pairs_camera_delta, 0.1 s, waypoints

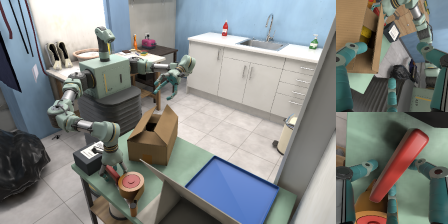R -242 285 991, -2 87 50, 75 -32 58, 59, tips 0 -38 147, 33 19 147, -32 19 146. L -41 -111 1155, -64 70 -31, -31 -61 -73, 99, tips 0 58 147, 50 -29 146, -50 -29 147. Base. Camera 1544, 1 -87 -50

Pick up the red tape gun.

R: position x=+0 y=-1 z=+0 rotation rx=+0.8 ry=+0.0 rz=+0.4 grip=-8 thumb thumb_x=+0 thumb_y=+4 thumb_z=+0 index index_x=-4 index_y=-3 index_z=+0 middle middle_x=+4 middle_y=-3 middle_z=+0 | L: position x=+0 y=+0 z=+0 rotation rx=+0.5 ry=-0.2 rz=+0.4 grip=-1 thumb thumb_x=+0 thumb_y=+0 thumb_z=+0 index index_x=+0 index_y=+0 index_z=+0 middle middle_x=+0 middle_y=+0 middle_z=+0 | base forward=+0 left=+1 turn_left=+0.0
